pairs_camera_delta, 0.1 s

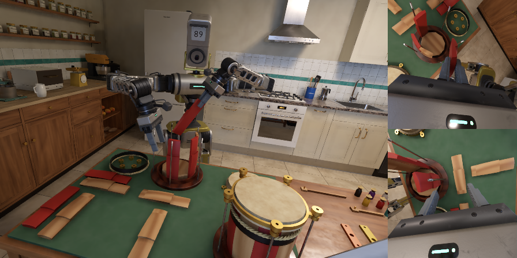R -131 53 757, 24 92 31, -17 35 -92, 69. L 27 -116 935, -61 74 27, -33 -56 76, 12. Base. Camera 572, 8 -93 -36

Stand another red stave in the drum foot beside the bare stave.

R: position x=-9 y=+31 z=-9 rotation rx=+0.1 ry=+0.3 rz=+4.0 | L: position x=-15 y=+5 z=+5 rotation rx=-6.5 ry=+11.1 rz=-2.9 grip=-12 | base forward=+0 left=+0 turn_left=+0.0
